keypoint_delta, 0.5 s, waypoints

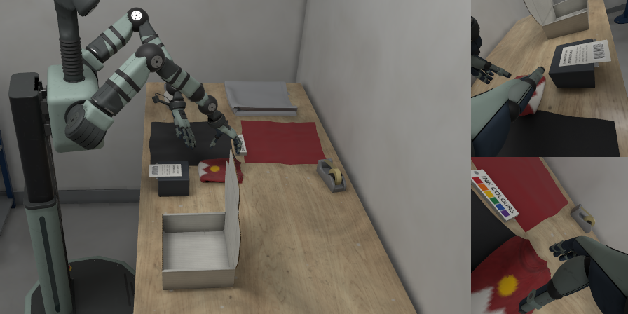R 24 1049 1663, -15 99 -2, 98 15 14, 81, tips 13 -10 103, 18 89 104, 3 90 105, -11 90 102. L -170 1057 1714, -33 93 -18, -73 -13 67, 25, tips 47 -87 63, 23 -121 81, 3 -128 86, -14 -121 82. Base. Camera 2041, 3 55 84, 100 -6 0

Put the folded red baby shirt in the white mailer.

R497535489t500500500 L496538492504500497497499503t500499500i500500500m500500500r500500500 B500500500
